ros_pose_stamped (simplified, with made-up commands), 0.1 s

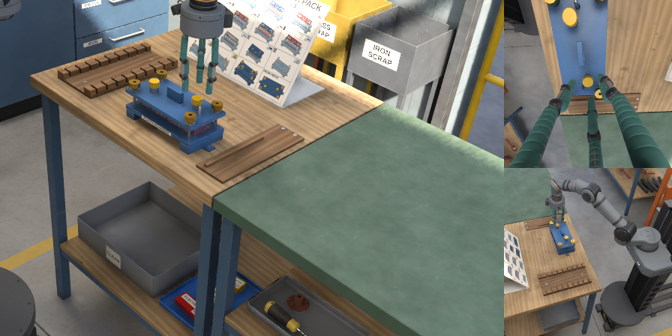R 509 -410 1008, 0 0 -100, 76 65 0, 50. Base. Camera -559 -1476 1812, 64 52 -57, 68 -73 10
pose: {position: {x: 0.5091, y: -0.4095, z: 1.0080}, orientation: {x: -0.421, y: -0.907, z: 0.000, w: 0.001}}
gripper: {position: 0.0499}
base: {forward: 0.0000, left: 0.0000, turn_left: 0.000}

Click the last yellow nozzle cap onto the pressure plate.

pose: {position: {x: 0.5089, y: -0.4031, z: 1.0482}, orientation: {x: -0.421, y: -0.907, z: 0.000, w: 0.002}}
gripper: {position: 0.0856}
